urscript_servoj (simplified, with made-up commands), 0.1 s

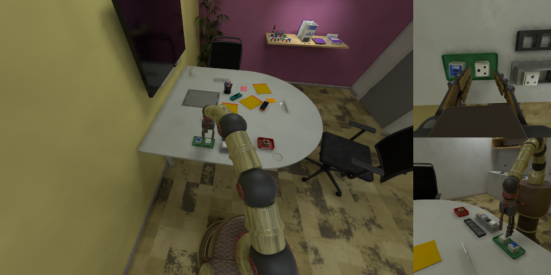R joints -19 54 18 55 0 52 23, 757 251 91, 0 0 -100, -7 -100 0, 58. Torso joints 249. Camera 57 202 984, 61 5 -79, 9 -100 0
servoj([-0.3326, 0.9464, 0.3066, 0.9679, -0.0008, 0.9127, 0.4016])
rq_move(143)
set_torso([0.249])

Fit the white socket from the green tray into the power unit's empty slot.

servoj([-0.3325, 0.9514, 0.3069, 0.9651, -0.0010, 0.9106, 0.4020])
